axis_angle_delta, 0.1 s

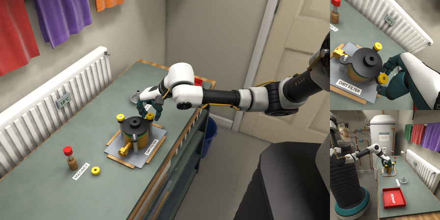R 419 -420 129, 0 0 -100, 90 -43 0, 33, tips 15 23 124, 23 71 125, 7 71 125, -10 40 66, -21 39 59. Base. Camera 336 234 756, 3 -74 -67, -100 -6 2

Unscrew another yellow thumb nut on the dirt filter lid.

position: 0.2 -0.5 0.1; rotation: -0.37 0.67 0.65 0.1; gripper: 3.4; thumb: 0.0 -0.1 0.0; index: 0.0 0.1 0.0; middle: 0.0 0.1 0.0; ring: 0.0 0.0 0.0; little: 0.0 0.0 0.0
base: 0.0 0.0 0.0
